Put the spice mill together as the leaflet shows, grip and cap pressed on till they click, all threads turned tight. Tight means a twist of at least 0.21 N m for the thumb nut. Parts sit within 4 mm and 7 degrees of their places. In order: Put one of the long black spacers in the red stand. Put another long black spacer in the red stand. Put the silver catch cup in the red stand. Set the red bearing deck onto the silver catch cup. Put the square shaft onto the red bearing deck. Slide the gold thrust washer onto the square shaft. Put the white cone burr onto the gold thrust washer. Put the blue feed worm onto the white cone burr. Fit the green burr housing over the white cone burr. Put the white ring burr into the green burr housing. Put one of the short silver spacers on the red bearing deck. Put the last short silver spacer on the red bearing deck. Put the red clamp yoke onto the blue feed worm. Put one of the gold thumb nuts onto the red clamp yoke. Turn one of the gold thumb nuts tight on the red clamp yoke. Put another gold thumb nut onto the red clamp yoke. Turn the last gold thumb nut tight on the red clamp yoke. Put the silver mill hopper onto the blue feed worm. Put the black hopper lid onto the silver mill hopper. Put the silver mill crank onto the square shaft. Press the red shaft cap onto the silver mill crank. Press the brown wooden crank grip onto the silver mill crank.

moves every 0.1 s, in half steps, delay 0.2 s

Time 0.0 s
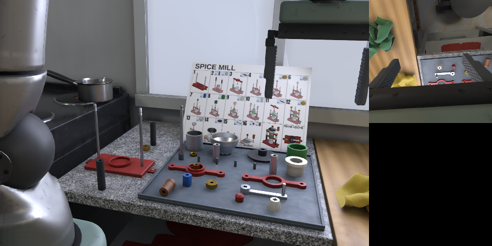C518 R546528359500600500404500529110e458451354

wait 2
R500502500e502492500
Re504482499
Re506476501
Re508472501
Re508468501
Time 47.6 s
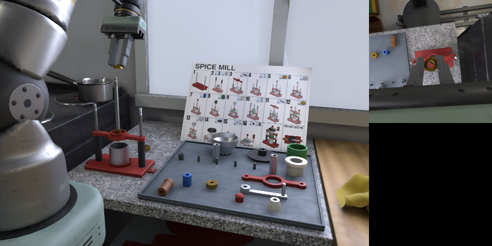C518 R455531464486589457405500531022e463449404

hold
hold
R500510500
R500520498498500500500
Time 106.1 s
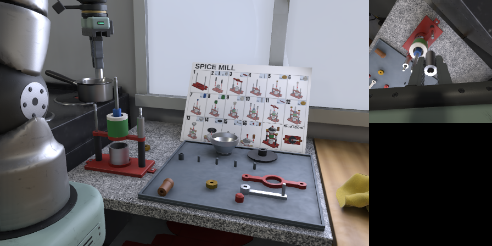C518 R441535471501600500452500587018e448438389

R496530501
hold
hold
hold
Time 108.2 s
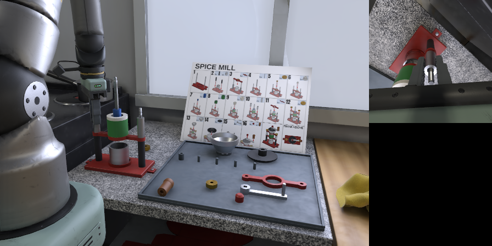C518 R438572470500600501453499588019e450449408

R500500500500500500520
hold
hold
R500490500
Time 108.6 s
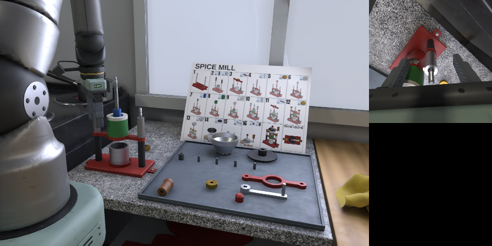C518 R438572470500600501453499588078e450449408

R500472500
R504446499500502500500
R512420496
R533422491499506504500
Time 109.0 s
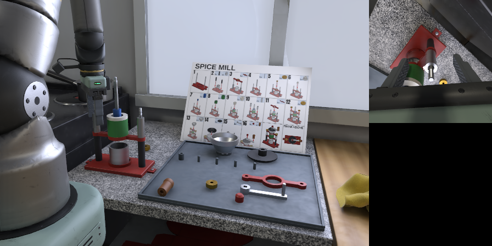C518 R438569470500600501453499588078e450448406

R566446482495512507500
R589478476493516509500
R597506473496518511500
R599522470496518511500e552508494
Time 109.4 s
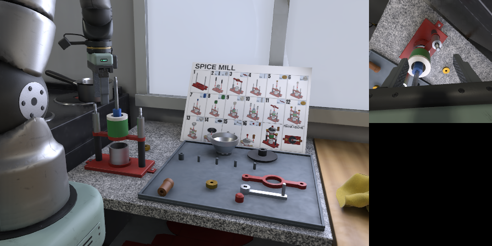C518 R446554468497600500458499591078e452442396

R601526472496518511500
R601526472496520511500
R599526472498520511500
R599526472498518511500
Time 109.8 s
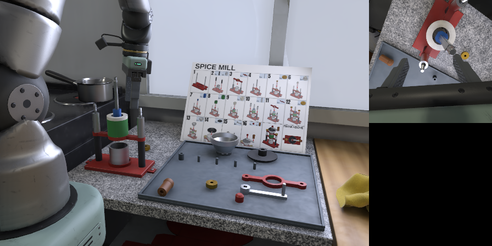C518 R468557462489599497471499596078e463443394

R599524472498518511500
R599524474498518511500
R599524474500518510500
R599524472500518510500
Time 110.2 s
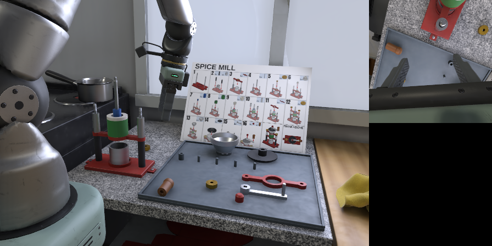C518 R490563456480598497485500599078e475447394

R599524472500520510500e567538491
R599526474500520512500
R599524474500518512500
R599524474502518510500
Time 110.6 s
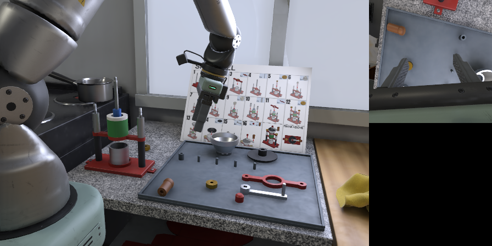C518 R513568450471596500500500600078e489455393

R599524474502518510500
R599526474502518510500
R600526476502518510500
R592536477504518510500
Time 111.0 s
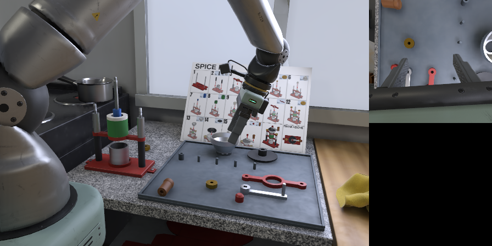C518 R535573444463593505514500599078e503466391

R580558479503516508500
R556568485501512506500
R527562494
R508542499
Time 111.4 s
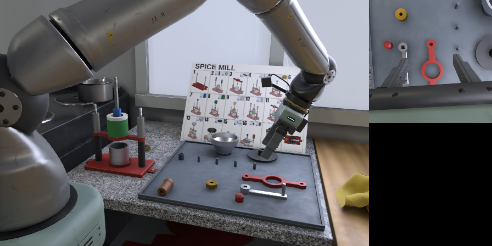C518 R555582439457590512527500596078e516482389

R502518500
R500504500
hold
hold
